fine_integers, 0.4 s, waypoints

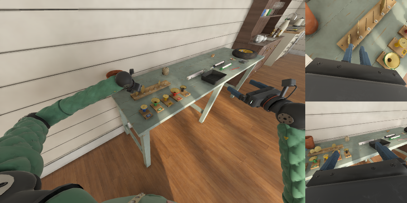R 629 -353 264, 93 35 -7, 36 -92 18, 110. L 728 218 107, 64 -9 -76, -23 -97 -8, 22. Camera 141 13 546, 73 11 -67, 15 -99 0
62908,-35288,26371,-21331,-5953,-20527,11000,72790,21757,10676,29167,-3876,10793,2200

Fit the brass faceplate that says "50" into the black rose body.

62907,-35289,26371,-21329,-5950,-20541,11000,74233,24206,8276,29114,-1821,10553,2200
